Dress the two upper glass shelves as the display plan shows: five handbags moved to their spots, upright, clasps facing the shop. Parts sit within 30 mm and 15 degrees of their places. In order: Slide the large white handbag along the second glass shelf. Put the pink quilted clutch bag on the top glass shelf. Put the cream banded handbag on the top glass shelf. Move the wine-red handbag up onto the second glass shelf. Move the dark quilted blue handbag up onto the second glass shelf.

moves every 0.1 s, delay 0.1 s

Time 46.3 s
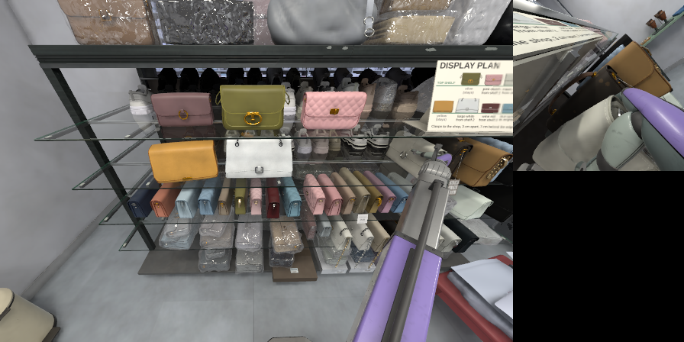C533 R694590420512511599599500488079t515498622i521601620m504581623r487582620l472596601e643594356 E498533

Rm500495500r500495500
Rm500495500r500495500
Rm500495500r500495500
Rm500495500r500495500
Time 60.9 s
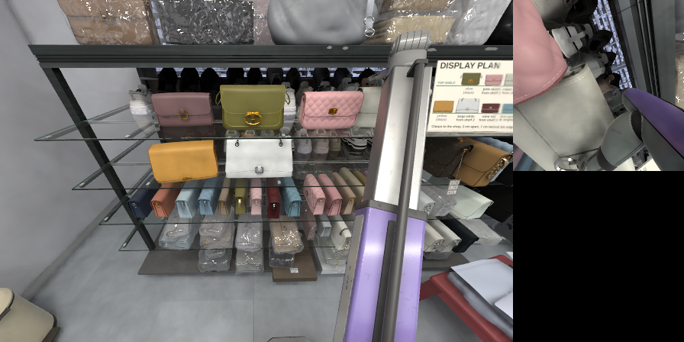C533 R627532424550585518510474596077t515504623i521594622m504597623r487599619l472597601e595512370 E498533

Rt500501499m500495500r500495500l500499501
Rr500495500l500498501
Rt500504500i500495501m500495500r500495500l500497501
Rt500504500i500499500m500495500r500495500l500496502
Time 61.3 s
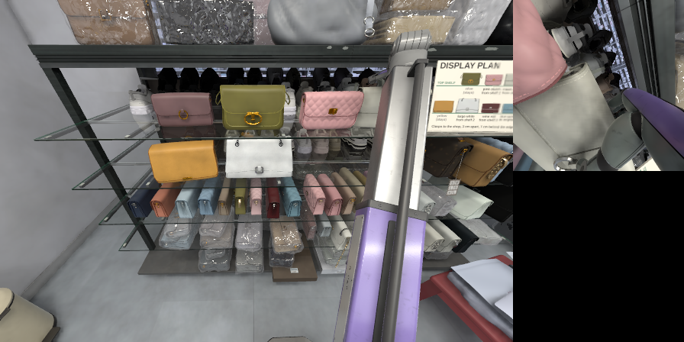C533 R628532424550585518510474596075t515502622i521591622m504593623r488594619l472596601e595512370 E498533

Rm500495500r500495500l500498501
Rt500503500i500501500m500495500r500495500l501500500
Rt500502500m500495500r500495500l500498501
Rt500503500m500495500r500495500l500496501
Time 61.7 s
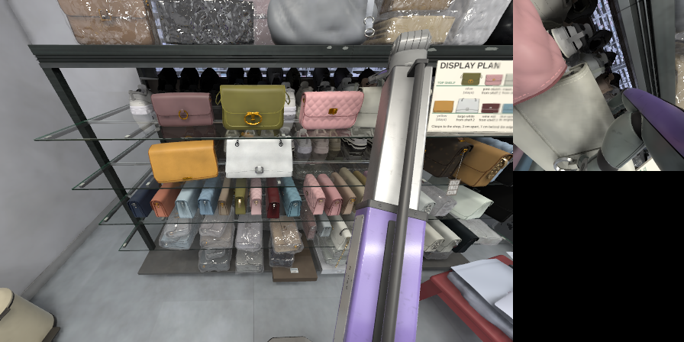C533 R628532424550585518510474596068t515506622i521590623m504588623r488589619l472594602e595512370 E498533

Rm500495500r500495500l500496502
Rt500503500m500495500r500495500
Rm500495500r500495500l500501500
Rt500503500m500500499r500501500l500498501
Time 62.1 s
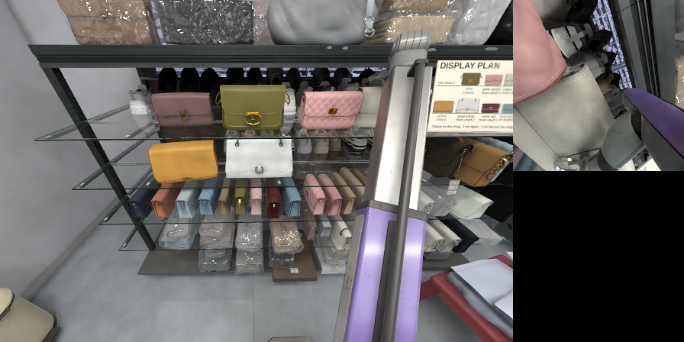C533 R628532424550585518510474596063t515509622i521591623m504582623r488583619l472590604e595512370 E498533

Rt500503500m500501500r500502500l500496501
Rt500503500
Rt500503500l500497501
Rt500503500l500501500
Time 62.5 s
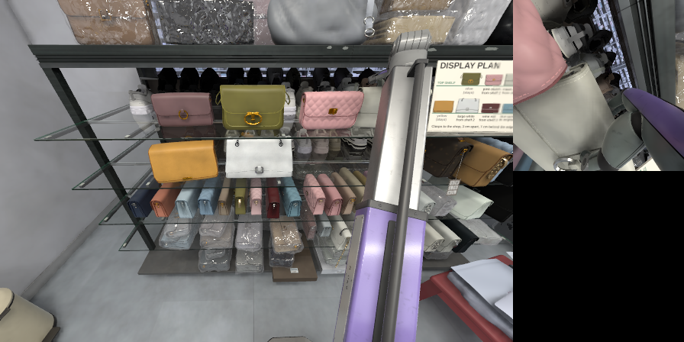C533 R628532424550585518510474596060t515512622i521591623m504583623r488584619l472586605e595512370 E498533

Rt500505499i500496500m500498499r500499500l500499500
Rt501520496i499488501m500493499r500497500l500496501
Rt503534490i499480501m500488498r500495500l500496501
R500499498t504537488i499481500m500486497r500493500
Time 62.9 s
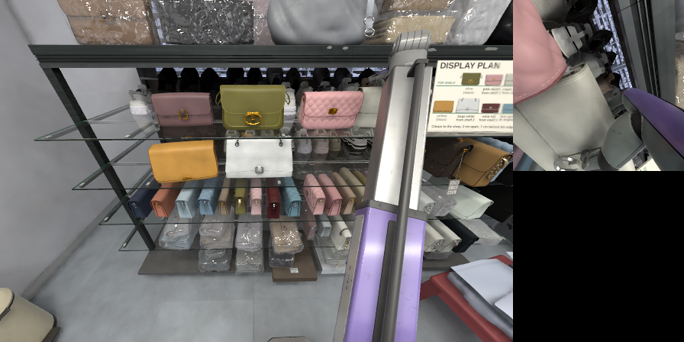C533 R628532424550585518510474596054t515515622i521585623m504582623r488583620l472584606e595512370 E498533

R503498497500498500500t504538487i500482500m500486497
R507497495500496500500r500494499l500499500
R512497493500495500500t503539486i500485500m500488498r500494499
R514498491501494500500
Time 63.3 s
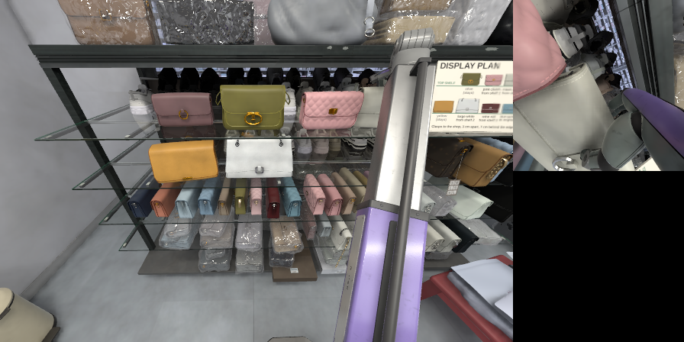C533 R629532423550585519507475597050t516515622i521581624m504579623r487580619l472582606e598510369 E498533

R513501492501494499500
R510504494501495499500
R507504496
hold
